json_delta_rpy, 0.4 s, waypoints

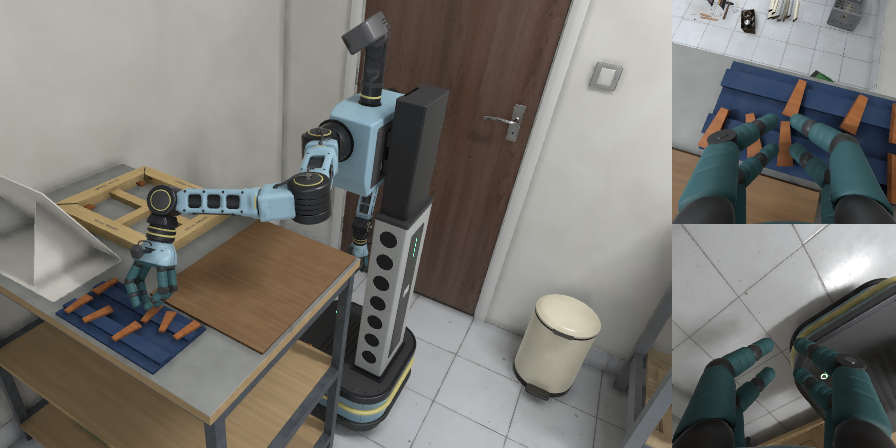R 149 -281 373, 0 0 -100, -83 56 0, 20, tips 19 -18 131, 19 18 131, -19 18 131, -19 -18 131. L 180 743 908, -13 51 -85, 97 25 0, 11, tips 19 14 131, 19 -13 131, -19 -13 131, -19 14 131. Base. Camera -518 1255 1634, 39 -75 -53, -86 -50 8

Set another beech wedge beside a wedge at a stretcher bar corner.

{"right": {"position": {"x": 0.4, "y": 0.0, "z": 0.5}, "thumb": {"thumb_x": 0.0, "thumb_y": -0.3, "thumb_z": 0.1}, "index": {"index_x": 0.0, "index_y": 0.0, "index_z": 0.3}, "middle": {"middle_x": 0.0, "middle_y": 0.0, "middle_z": 0.3}, "ring": {"ring_x": 0.0, "ring_y": -0.1, "ring_z": 0.3}}, "left": {"position": {"x": 2.7, "y": -0.7, "z": 0.0}, "rotation": {"roll": 0.1, "pitch": -0.3, "yaw": -0.4}, "thumb": {"thumb_x": 0.0, "thumb_y": 0.3, "thumb_z": 0.5}, "index": {"index_x": 0.0, "index_y": -0.3, "index_z": 0.1}, "middle": {"middle_x": 0.0, "middle_y": -0.5, "middle_z": 0.0}, "ring": {"ring_x": 0.0, "ring_y": 0.3, "ring_z": 0.1}}, "base": {"forward": -0.1, "left": 0.0, "turn_left": 0.0}}
